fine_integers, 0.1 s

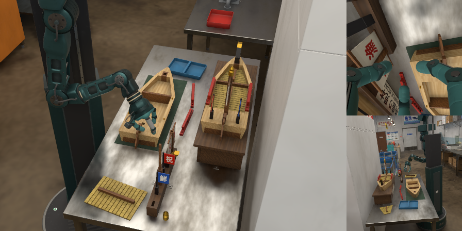R 190 277 174, -7 31 -95, -97 -26 -2, 44, tips 0 -31 153, 26 15 152, -26 15 152. Base. Camera 1438 6 1294, -74 22 -64, 26 96 2
18986,27686,17414,-23079,17677,3646,4381,0,-3059,15291,2610,1507,15247,-2588,1494,15222,0,0,0

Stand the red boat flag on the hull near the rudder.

25103,28647,19844,-22749,15660,2306,4406,0,-3054,15293,2578,1520,15252,-2590,1514,15216,-1,0,0
